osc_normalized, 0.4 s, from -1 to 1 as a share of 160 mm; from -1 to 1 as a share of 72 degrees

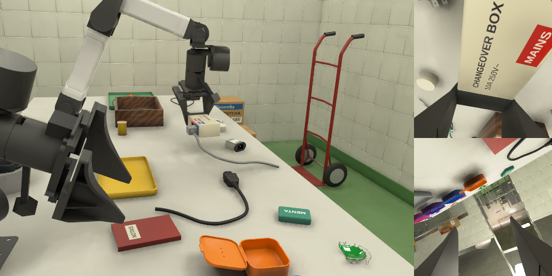R 270 -305 121, 93 5 -37, 6 96 28, 75. L 444 299 67, -2 28 -96, -98 -18 -4, 60. Camera 316 -776 358, 14 94 -31, 99 -14 4

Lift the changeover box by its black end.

[0.000, 0.000, 0.000, 0.000, 0.000, 0.000, -1.00, -0.002, 0.001, -0.299, 0.001, 0.040, 0.013, -0.33]
